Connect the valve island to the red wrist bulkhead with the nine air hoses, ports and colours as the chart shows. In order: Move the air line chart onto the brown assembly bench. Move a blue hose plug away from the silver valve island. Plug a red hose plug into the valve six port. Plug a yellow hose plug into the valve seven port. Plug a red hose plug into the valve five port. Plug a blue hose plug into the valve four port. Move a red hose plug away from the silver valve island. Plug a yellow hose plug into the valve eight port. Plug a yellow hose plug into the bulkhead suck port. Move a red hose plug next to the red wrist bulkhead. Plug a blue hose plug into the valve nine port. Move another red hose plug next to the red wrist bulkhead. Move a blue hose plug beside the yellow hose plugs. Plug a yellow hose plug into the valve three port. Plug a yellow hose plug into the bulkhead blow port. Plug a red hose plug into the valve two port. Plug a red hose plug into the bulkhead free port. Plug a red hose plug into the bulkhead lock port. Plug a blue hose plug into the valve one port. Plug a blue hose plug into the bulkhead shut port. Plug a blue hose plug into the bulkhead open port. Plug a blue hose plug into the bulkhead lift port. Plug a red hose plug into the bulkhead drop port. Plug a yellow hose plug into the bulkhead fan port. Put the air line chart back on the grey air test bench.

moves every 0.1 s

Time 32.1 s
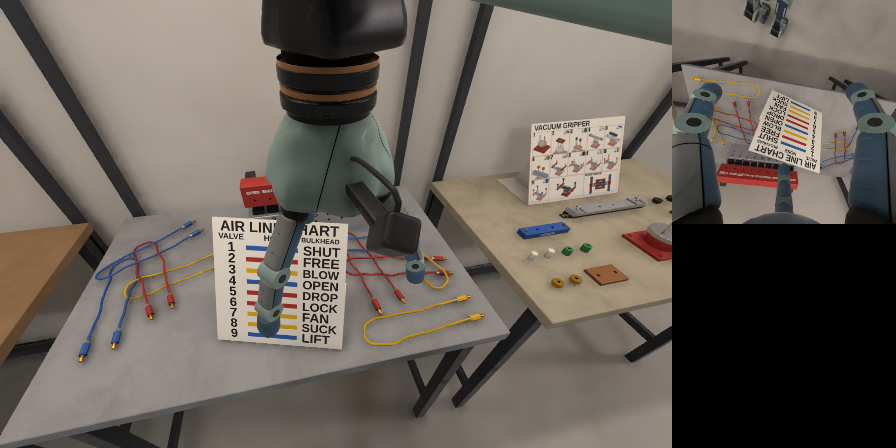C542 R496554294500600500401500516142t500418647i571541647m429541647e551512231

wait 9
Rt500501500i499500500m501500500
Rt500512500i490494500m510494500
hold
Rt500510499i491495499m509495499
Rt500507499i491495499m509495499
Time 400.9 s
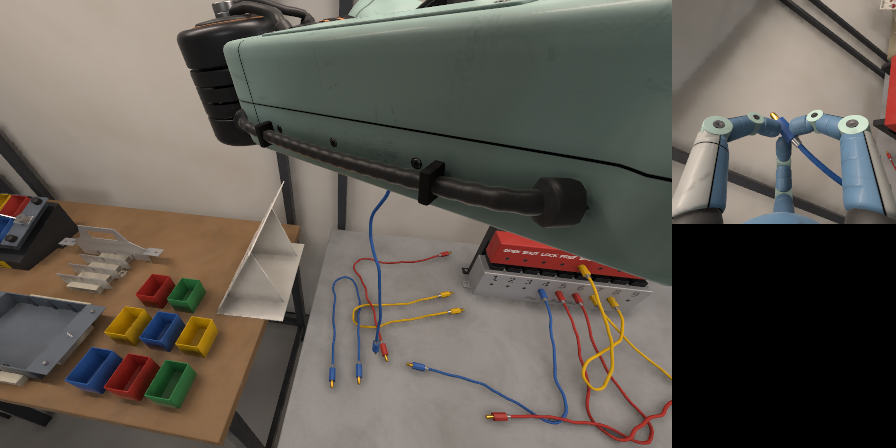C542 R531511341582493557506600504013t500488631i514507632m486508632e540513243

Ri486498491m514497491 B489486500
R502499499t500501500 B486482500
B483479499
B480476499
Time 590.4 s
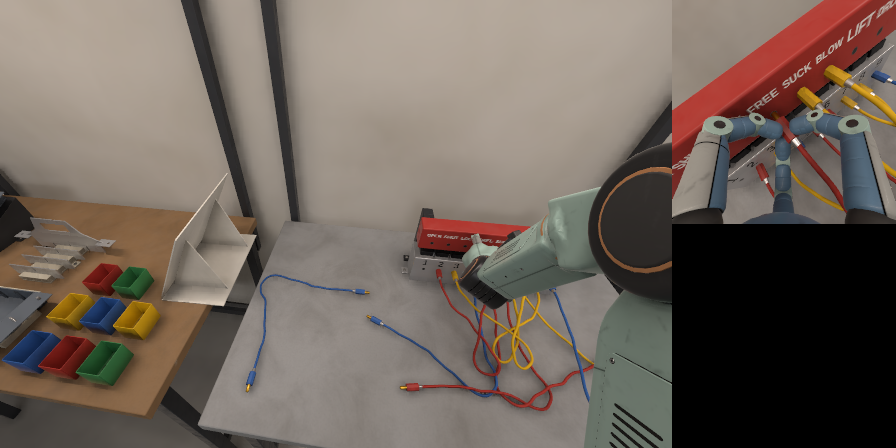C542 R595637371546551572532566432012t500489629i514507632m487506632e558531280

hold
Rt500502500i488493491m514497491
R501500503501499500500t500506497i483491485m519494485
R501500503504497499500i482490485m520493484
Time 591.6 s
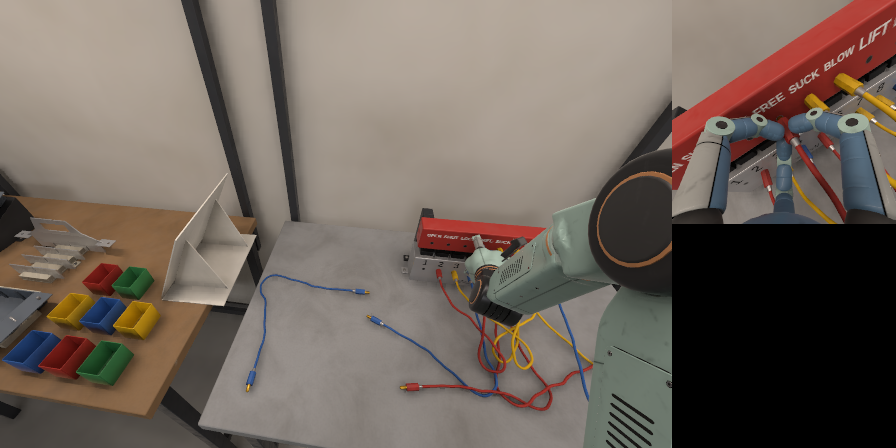C542 R595636372539539583540574446010t500491628i515505632m487508632e561534283

Rt500501500
R500500504i482496486
Rt500501501i481496487
hold
Ri480496486
Ri485497490m513494491
R500499503t500501500i494499497m505498497
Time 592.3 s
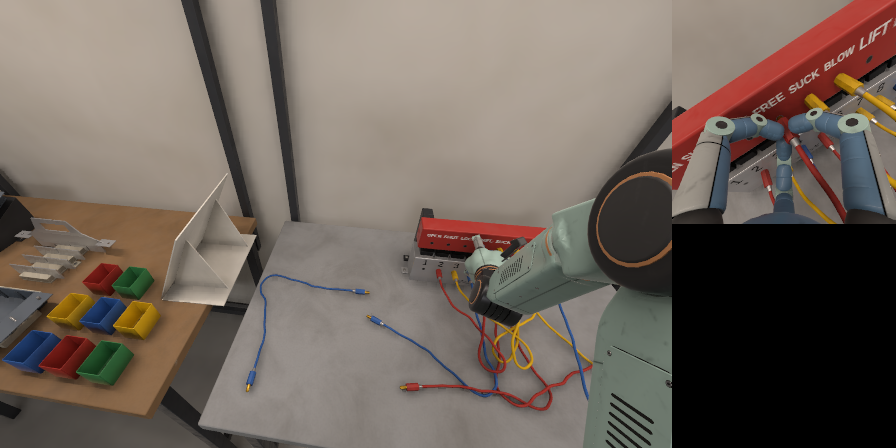C542 R595636372539539583540574446010t500491628i515505632m487507632e561534283

R501499502t500499500i501500500m499500500
Rt500496500i503501500m497501500
Rt500494501i505502500m496503500
Rt500490502i507506500m493505500
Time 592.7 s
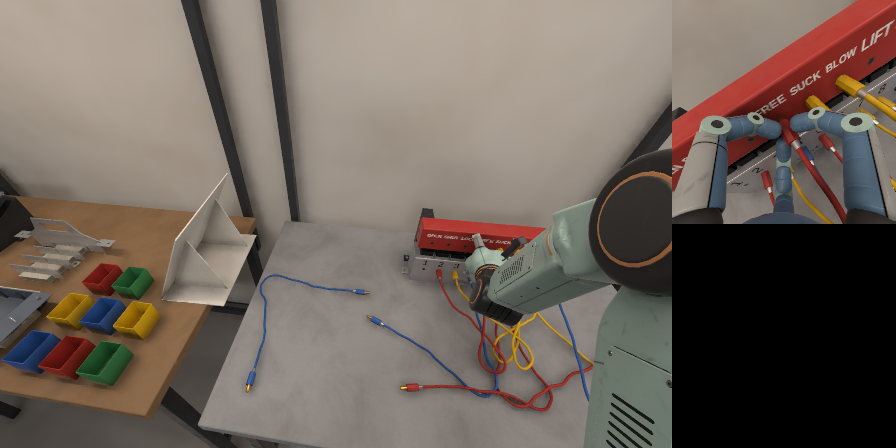C542 R595636372539539584540574447016t500488629i517506632m485508632e561534283

Rt500491503i503504501
Rt500493503i501503501m497502501
R500500501t500496502
Ri499501500
Rt500497501
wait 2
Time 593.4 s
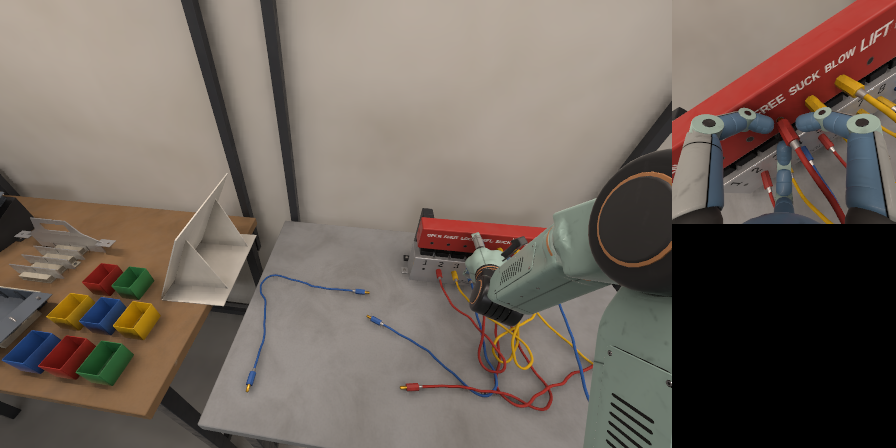C542 R595636372539539584541574447029t500479631i520511633m480512633e561534283

R499504491t500504501i496498500m505497500
R499508482
R500507486i496498500
Rt500503500i496498500m505497499
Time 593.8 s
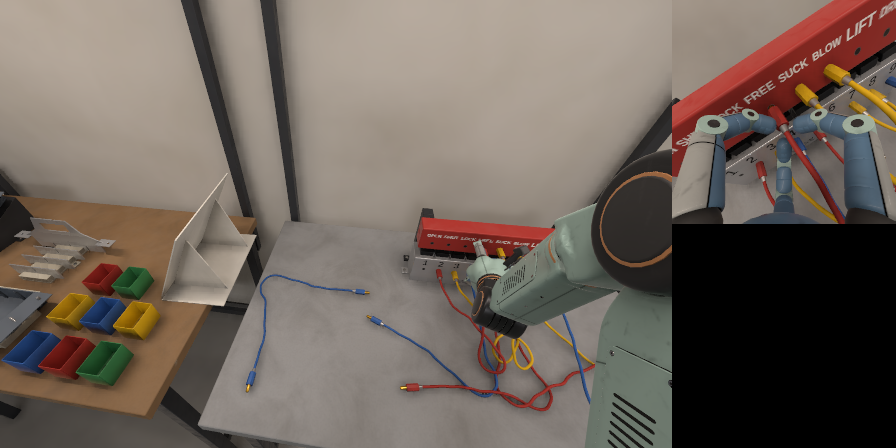C542 R595638367539539584541574447021t500482633i517509632m484509633e562534283

Rt500498500i496498500m505497500
Ri496498500
R500497502i496498500m504497500
R499494504i496498500m505497500
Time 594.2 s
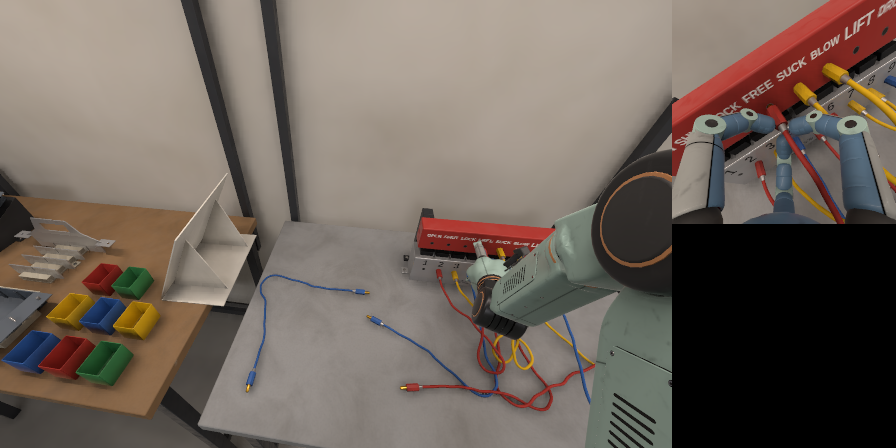C542 R595638367539539584540574447015t500480633i512507633m489506633e562534283

R499496507i496497500m505497500
R501499510t500501500i499499499m501499499
R503501510t500506497i493496494m507496494
R503501511t500513492i485491487m515491486
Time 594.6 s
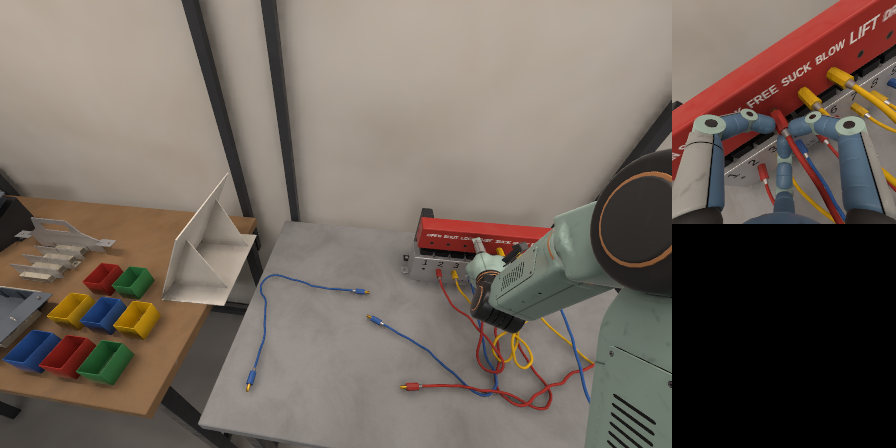C542 R595637370539539583540574446013t500482632i511507632m490506632e562534284

R501501510t500517488i478486480m523486479
R499500510t500517488i476486478m524486477
R498498510t500516489
R498497509t500515490
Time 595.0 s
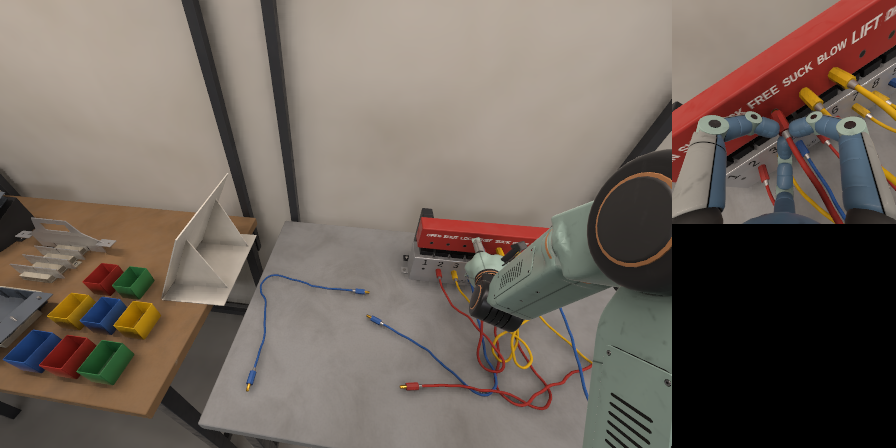C542 R595637370539539583540574446011t500486629i512508631m490508632e561534284

R499496509
R500496509t500513492
R502497509
R504498509
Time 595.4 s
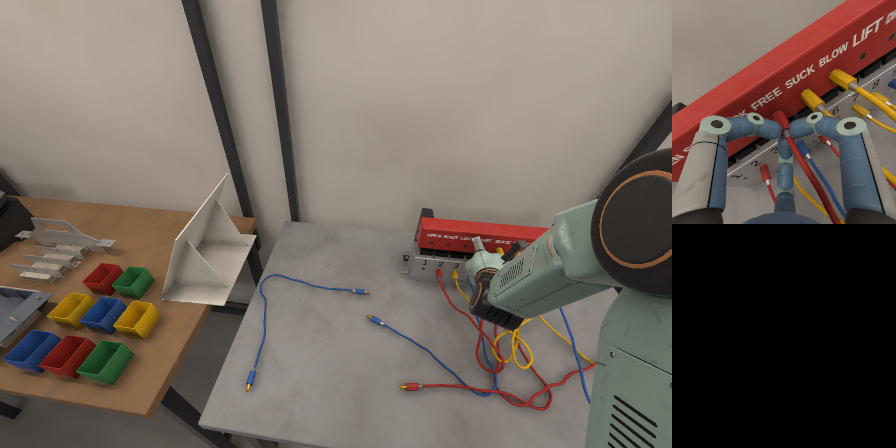C542 R595636370539539583540574446010t500488628i511509632m490508632e561533283

R504500508
R504502508501500500500
R502502508
R500500507
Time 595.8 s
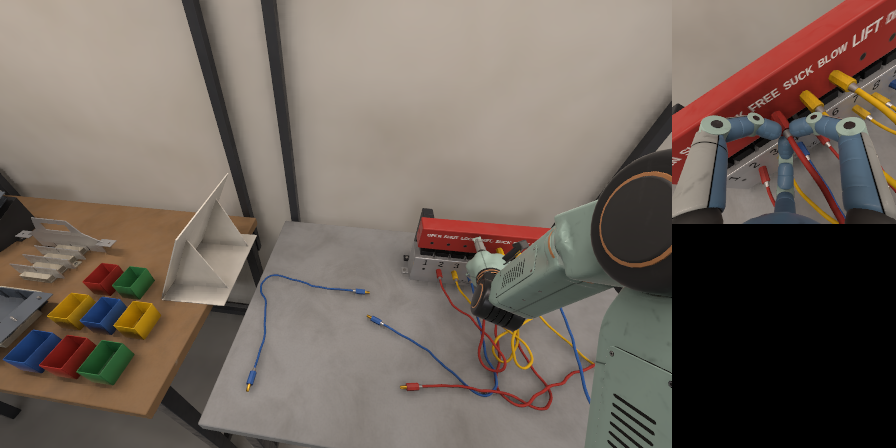C542 R596637371539539583540574446010t500488628i511509633m490508632e562534283

R499500503
R499500498
R499500496
R499501495
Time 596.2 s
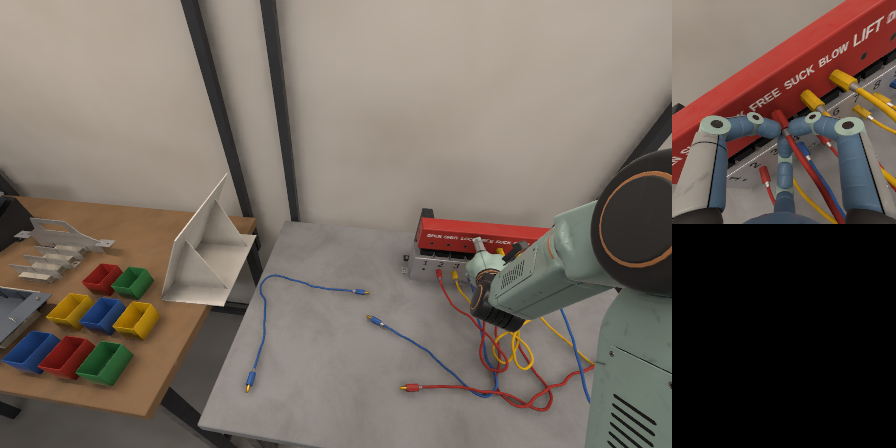C542 R595637370539539584540574447010t500487629i511508634m490507634e561533282

R500500495
R500500495t500513490i476486475m524485474
hold
Rt500516489i474485473m526484472
R499500496
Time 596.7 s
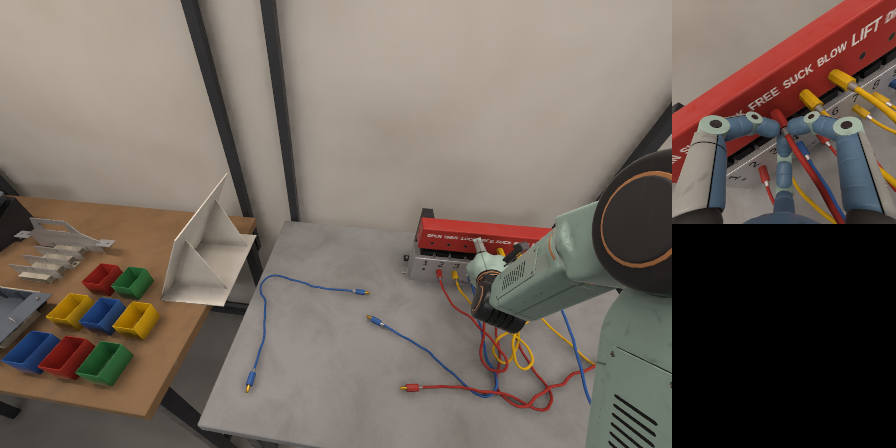C542 R595637369539539584540574447009t500486630i511507634m490506634e561533282

hold
hold
Rt500511493i481489480m519489480
Rt500500499i496498492m503498492
Rt500492502i508504497m491505497
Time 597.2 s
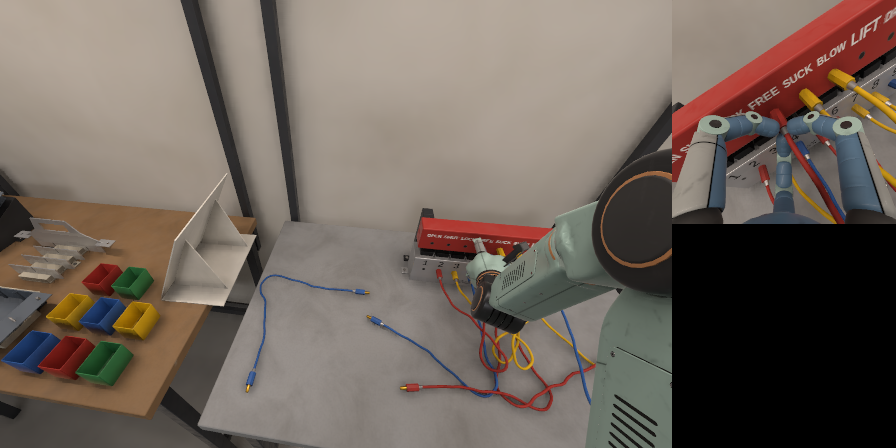C542 R595637369539539584540574447010t500485630i511506633m490506633e561533282

Rt500490503i510506498m489506498
Ri511506501m488507501
Rt500497500i505503501m494503501
Rm499501501
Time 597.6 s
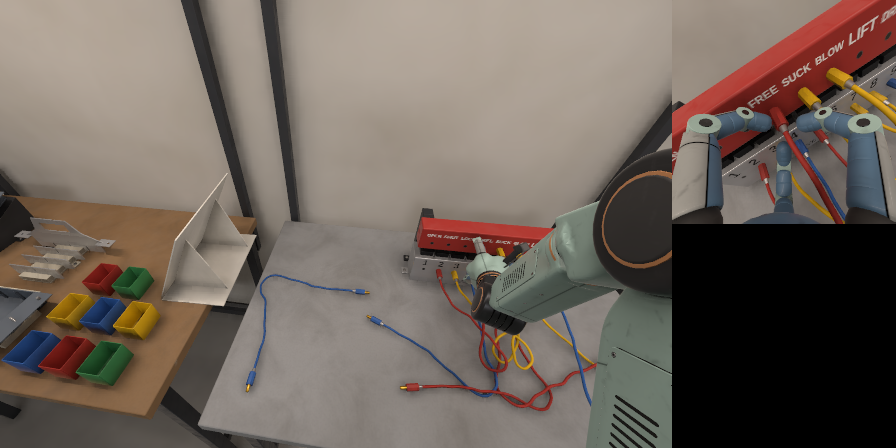C542 R595637369539539584540574447031t500477633i521512632m479512632e561533282

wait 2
Rt500500501
hold
R500500499
R499500493
R498500486
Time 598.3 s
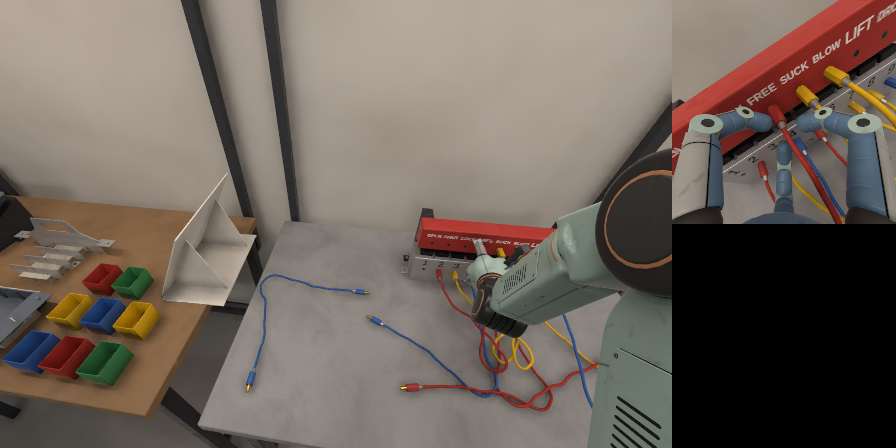C542 R595637367539539583540574447031t500477633i520512632m480512633e561533282

R496499478
R493497472
R488492469
R485487470
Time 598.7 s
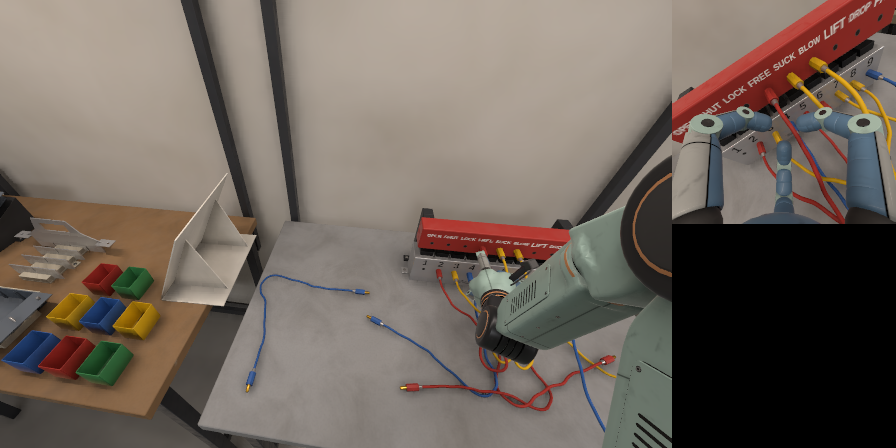C542 R590634354539539584540575447030t500477633i520512632m480512633e560529276

R483482476
R483481483
R490488491
R497496498
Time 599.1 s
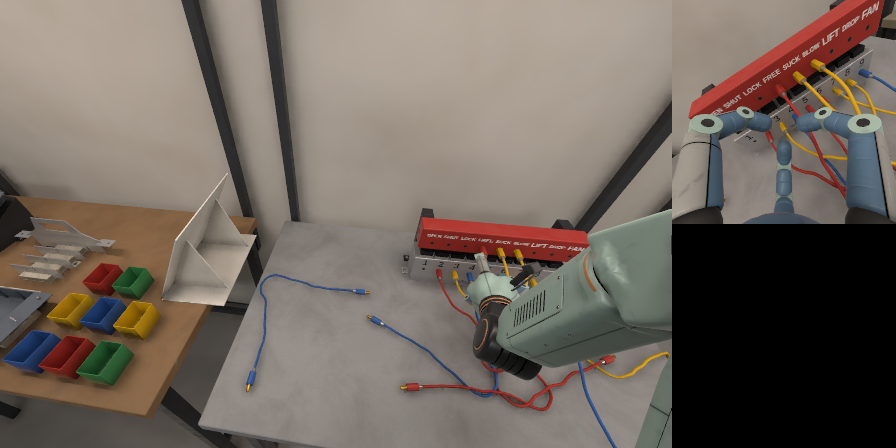C542 R585628348539539584540574447030t500477633i520512632m480512633e555522267

hold
hold
hold
hold
R489498499496496498500t500502499i498499500m502499499
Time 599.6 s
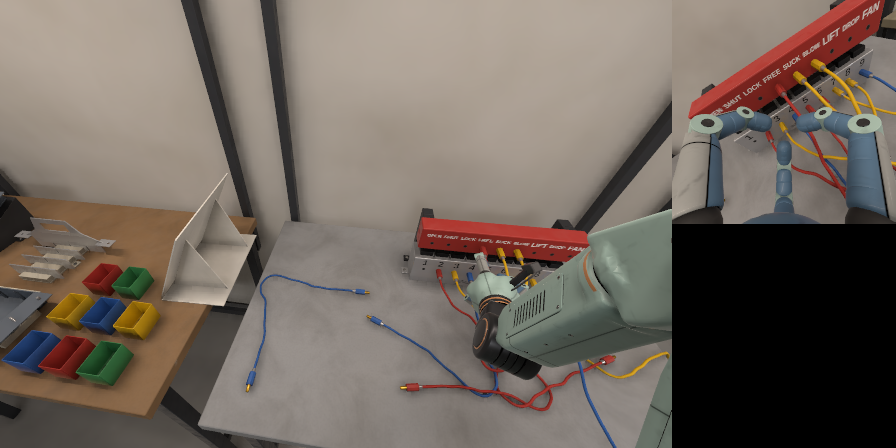C542 R584628348539539583541574446030t500477633i520512632m480512633e555522267

R477496497492492495500t500504498i496498498m505497497
R468496493487488492500t500501499i499499500m502499499
R465498491483485490500i500500501m499500501
R469502487481483490500t500499501
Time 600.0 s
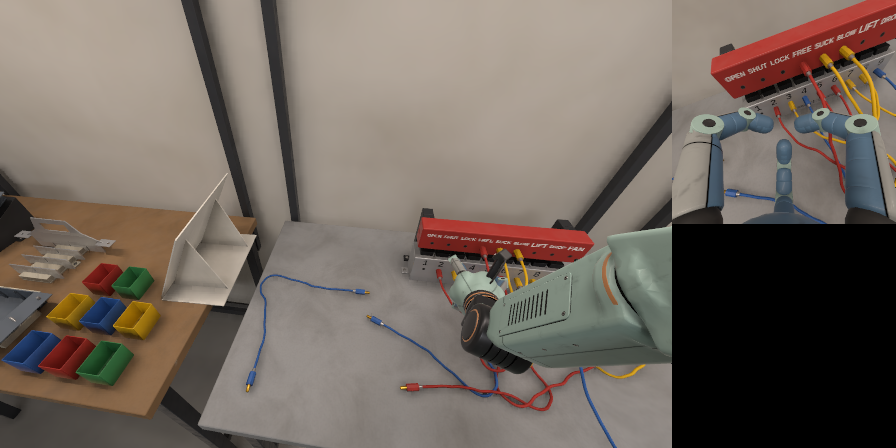C542 R572627345530550581557558443026t500479632i518510632m483510632e551517257

R475507483480483491500m498501501
R479509481480483492500
R482510480480482493500
R484512480480482494500
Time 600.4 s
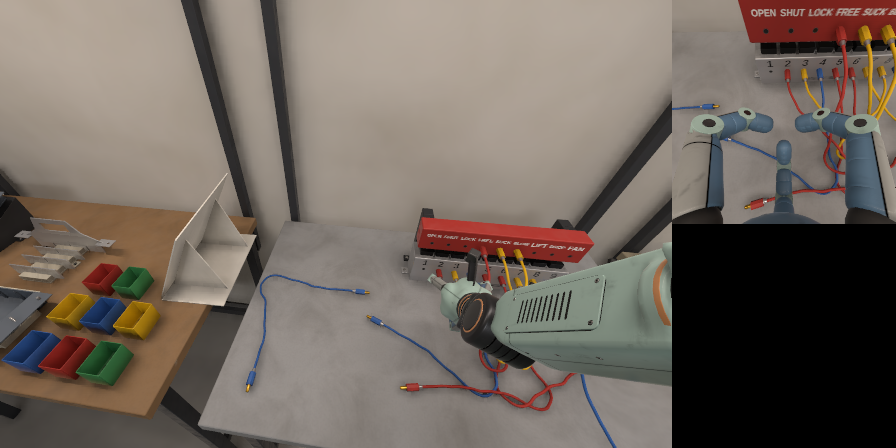C542 R561632336516572567580530448028t500478633i519511633m481511633e550514247

R486513479480481495500
R488513479480480498500
R491514479481480500500
R493515478482480503500
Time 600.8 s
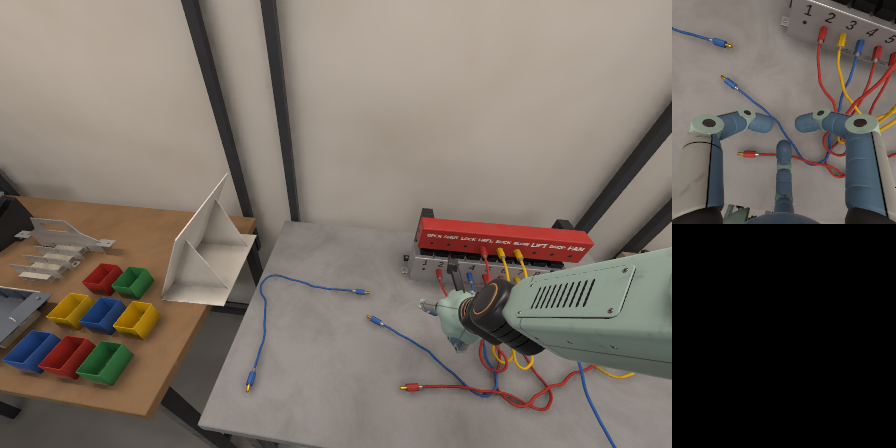C542 R555639325500588547594516469028t500478633i519511633m481511633e550514244

R495516478483480505500
R497518477484481509500
R499521475484481512500
R500522475485483516500
